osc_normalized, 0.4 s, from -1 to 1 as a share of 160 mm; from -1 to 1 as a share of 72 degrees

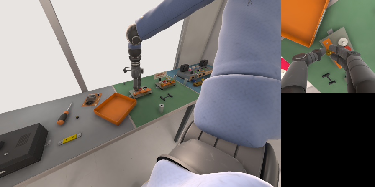R 589 -422 92, 0 -2 -100, 70 -72 1, 11, tips 0 -19 176, 15 11 178, -15 19 178. Base. Head -40 37. Camera 121 -62 487, 61 -52 -60, -65 -76 0

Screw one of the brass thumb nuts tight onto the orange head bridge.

[0.053, 0.089, -0.049, 0.000, -0.002, 0.038, 0.89, 0.000, 0.000, 0.000, 0.000, 0.000, 0.000, 0.000, 0.000, 0.000, 0.000, 0.000, 0.000, 0.000, 0.000]
